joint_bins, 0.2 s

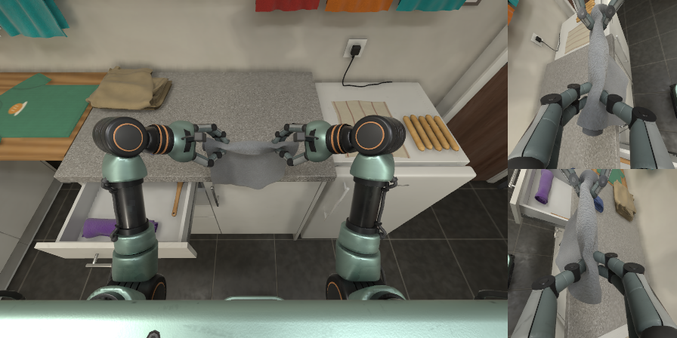R joints 10 -7 127 35 -101 4, 498 -69 381, 44 64 -63, 82 0 57, 8, tips 0 -15 145, 12 8 148, -12 12 147. L joints 10 -1 127 39 -99 7, 498 85 382, 44 -64 -63, -82 0 -58, 8, tips 0 17 145, 12 -8 148, -12 -9 147. Torso joints 840. Base. Head 0 56. Camera 124 0 829, 56 0 -83, 0 -100 0

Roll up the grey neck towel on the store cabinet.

128 128 128 128 128 128 0 128 128 128 128 128 128 128 128 128 128 128 128 128 128 128 0 128 128 128 128 128 128 128 128 128 128 128 128 128 128 128
